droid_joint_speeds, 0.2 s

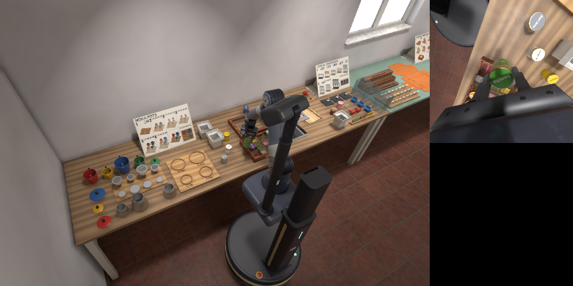R joints 8 37 102 1 41 37, 453 -52 200, 1 1 -100, 71 71 1, 49. Torso joints 589. Base. Camera -594 764 1510, 62 -33 -72, -46 -89 1

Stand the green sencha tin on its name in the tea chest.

[0.54, 0.21, -0.39, 0.01, 0.19, -0.54, 0.65, 0.000, 0.000, 0.000, 0.00]
